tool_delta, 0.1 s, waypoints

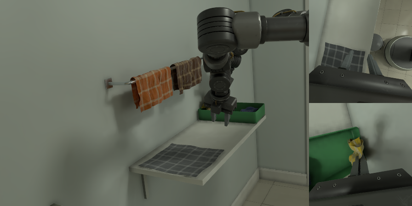R 274 386 1701, -45 84 31, -69 -54 47, 2. L 210 383 1197, 4 87 48, 80 27 -54, 42. Base. Camera 1339, -3 23 97, 99 12 0

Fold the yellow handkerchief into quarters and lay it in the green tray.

R500504506500501500498 L500500500 B500500500
